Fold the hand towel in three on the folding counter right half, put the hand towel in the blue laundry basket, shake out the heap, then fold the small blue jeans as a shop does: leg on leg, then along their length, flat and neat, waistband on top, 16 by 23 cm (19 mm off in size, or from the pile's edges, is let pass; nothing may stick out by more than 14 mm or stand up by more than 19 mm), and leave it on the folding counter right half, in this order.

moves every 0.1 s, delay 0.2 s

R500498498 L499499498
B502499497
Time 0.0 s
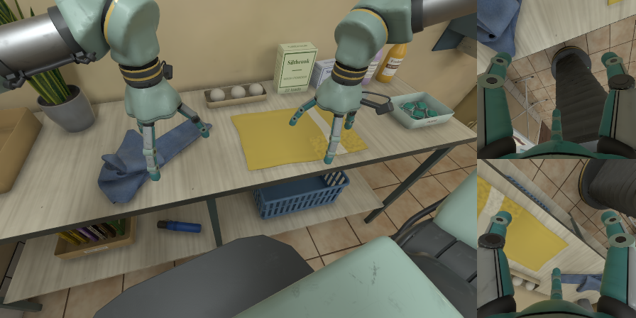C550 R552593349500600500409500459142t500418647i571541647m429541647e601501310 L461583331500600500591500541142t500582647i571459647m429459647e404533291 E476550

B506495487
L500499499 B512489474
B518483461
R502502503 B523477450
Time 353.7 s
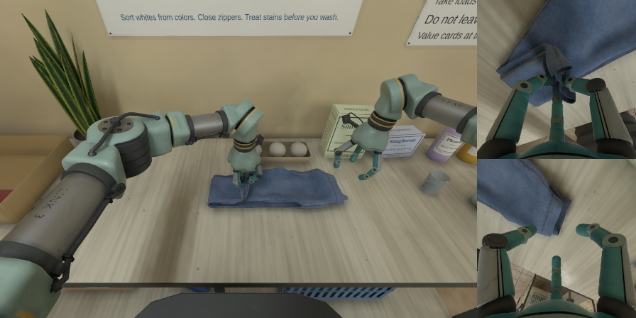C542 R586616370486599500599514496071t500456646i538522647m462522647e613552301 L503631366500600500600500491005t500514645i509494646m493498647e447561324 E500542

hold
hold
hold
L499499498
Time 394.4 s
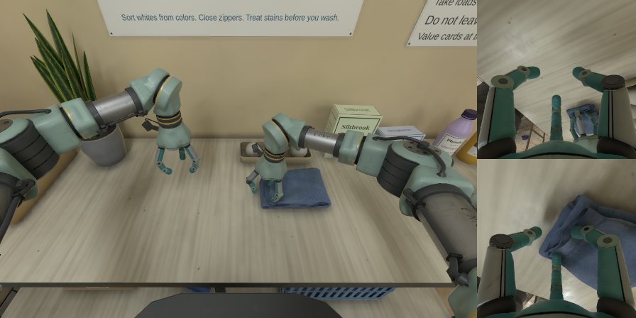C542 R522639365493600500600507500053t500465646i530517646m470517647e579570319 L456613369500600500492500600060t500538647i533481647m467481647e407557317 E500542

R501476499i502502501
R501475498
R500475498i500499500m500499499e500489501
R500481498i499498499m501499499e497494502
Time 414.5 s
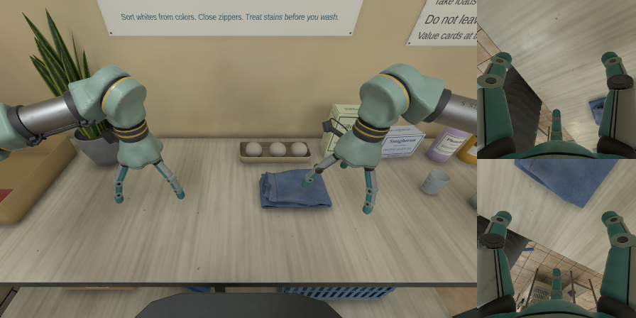C542 R561601339493600500600507500142t500418647i571541646m429541647e620548295 L446602341500600500492500600142t500582647i571459646m429459646e386552304 E500542

hold
hold
hold
hold
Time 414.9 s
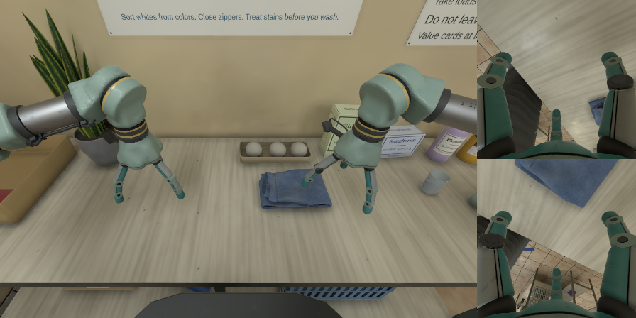C542 R561601339493600500600507500142t500418647i571541646m429541647e620548295 L446602341500600500492500600142t500582647i571459646m429459646e386552304 E500542

done
